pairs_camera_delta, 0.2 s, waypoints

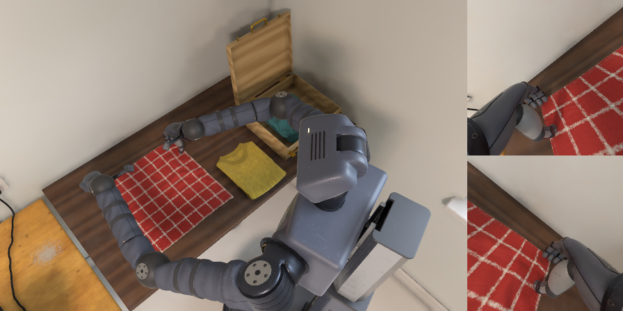R -223 -37 1537, -5 55 83, -67 -64 39, 52, tips 14 13 124, 21 80 126, 4 80 125, -12 81 122, -28 83 109. L -457 126 1414, -4 55 83, 67 63 -39, 52, tips 15 -13 124, 21 -81 125, 4 -80 125, -12 -81 121, -28 -83 109. Base. Camera 1266, 4 -57 -82

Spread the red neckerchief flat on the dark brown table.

R: position x=+1 y=+2 z=+4 rotation rx=+0.0 ry=+0.1 rz=+0.0 grip=-1 thumb thumb_x=+1 thumb_y=+1 thumb_z=+1 index index_x=+0 index_y=+0 index_z=+0 middle middle_x=+0 middle_y=+0 middle_z=+0 ring ring_x=+0 ring_y=+0 ring_z=+0 little little_x=+0 little_y=+0 little_z=+0 | L: position x=+0 y=+2 z=+3 rotation rx=-0.1 ry=+0.0 rz=+0.0 grip=+1 thumb thumb_x=+0 thumb_y=+0 thumb_z=+0 index index_x=+0 index_y=+0 index_z=+0 middle middle_x=+0 middle_y=+0 middle_z=+0 ring ring_x=+0 ring_y=+0 ring_z=+0 little little_x=+0 little_y=+0 little_z=+0 | base forward=+0 left=+0 turn_left=+0.0
